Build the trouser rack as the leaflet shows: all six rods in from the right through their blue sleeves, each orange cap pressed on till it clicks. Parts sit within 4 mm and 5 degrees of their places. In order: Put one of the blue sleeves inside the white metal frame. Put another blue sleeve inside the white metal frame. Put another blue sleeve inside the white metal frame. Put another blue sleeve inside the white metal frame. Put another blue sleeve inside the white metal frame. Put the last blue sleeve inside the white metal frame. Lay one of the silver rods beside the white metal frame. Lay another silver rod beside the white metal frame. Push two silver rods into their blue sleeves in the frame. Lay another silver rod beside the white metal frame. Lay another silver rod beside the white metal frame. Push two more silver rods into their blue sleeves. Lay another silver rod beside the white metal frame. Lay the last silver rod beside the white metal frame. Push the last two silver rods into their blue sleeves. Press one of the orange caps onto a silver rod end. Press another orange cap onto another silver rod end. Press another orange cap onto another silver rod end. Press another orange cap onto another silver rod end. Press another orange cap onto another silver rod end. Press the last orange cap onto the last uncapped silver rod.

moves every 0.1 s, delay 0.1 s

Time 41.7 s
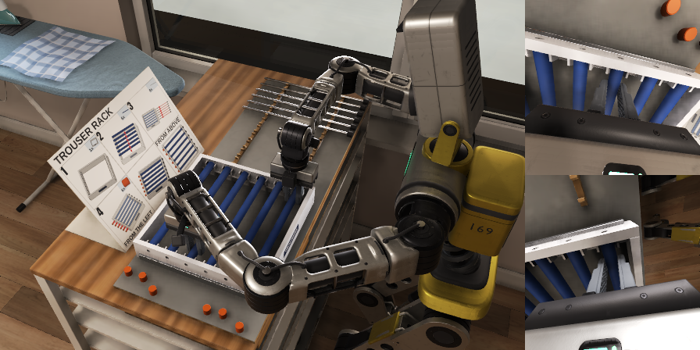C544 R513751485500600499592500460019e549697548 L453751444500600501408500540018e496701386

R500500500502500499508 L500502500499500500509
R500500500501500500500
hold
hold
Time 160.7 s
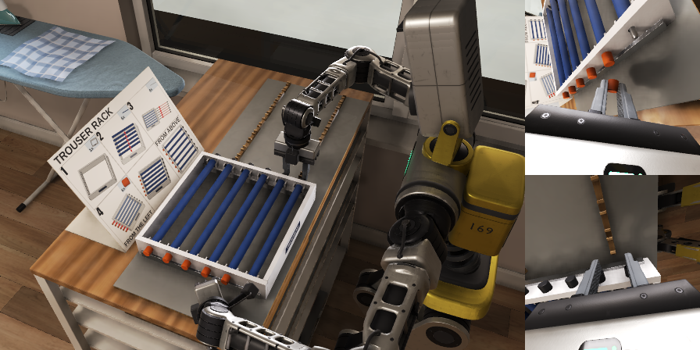C544 R516752507500600500592500460042e562698563 L469751412488564576538574444017e539695337

L530500496511486480500e523490491
L521499505509488483500e513496496
L512499511508491487500
L505501508504495492500
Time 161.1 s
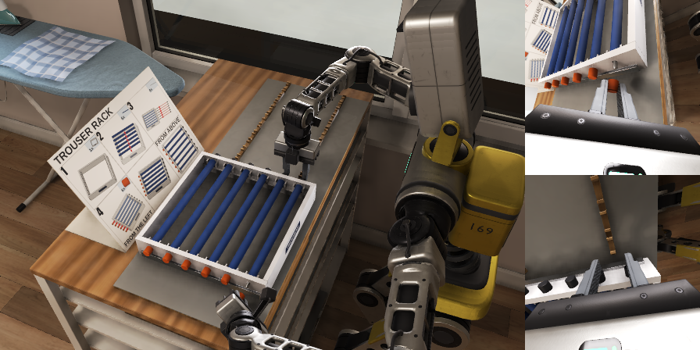C544 R516752507500600500592500460042e562698563 L481750412488554583566567466017e545692335

L501500503
hold
hold
L500500500
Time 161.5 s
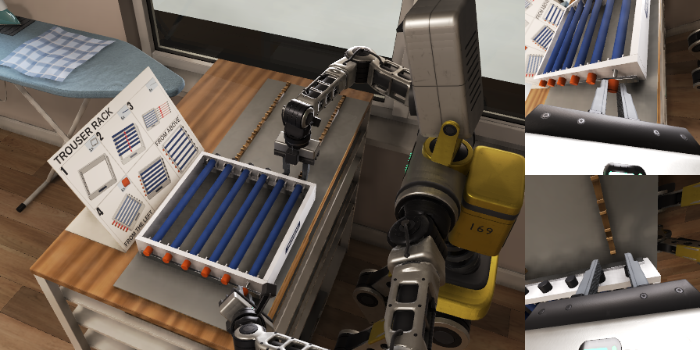C544 R516752507500600500592500460042e562698563 L482750414489553584570564469017e545692335

L501500502
L501500503
L501501504
L502501504
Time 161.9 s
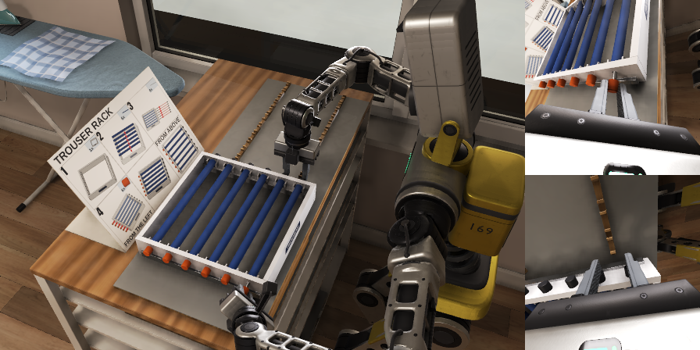C544 R516752507500600500592500460042e562698563 L482750415489553584570564469017e545692335

L502500504
L502500504
L502500504
L502500504
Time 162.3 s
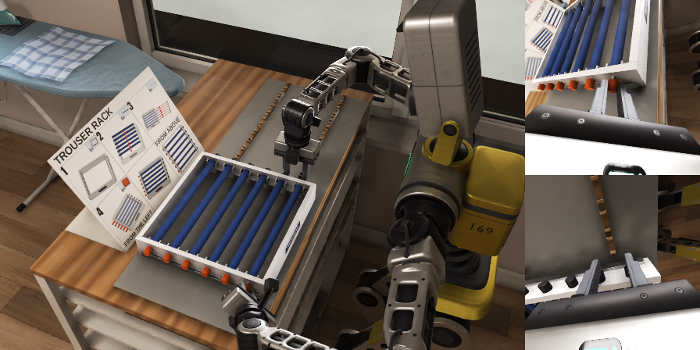C544 R516752507500600500592500460042e562698563 L483751417489553584570564469017e545692335

L501500504
L501500503
L502500503
hold
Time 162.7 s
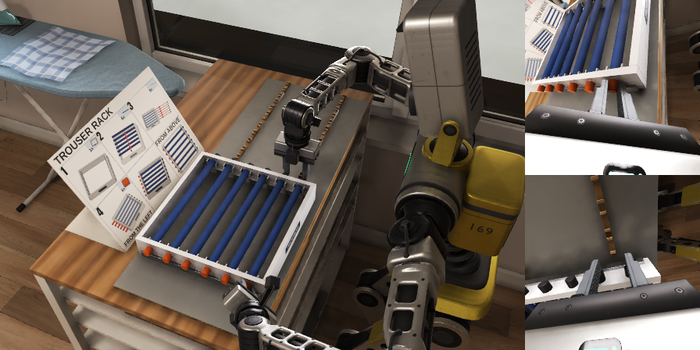C544 R516752507500600500592500460042e562698563 L483750418488553584570564469017e545692335

hold
L501500502501501500514
L501500502501501500511
L500501501
hold
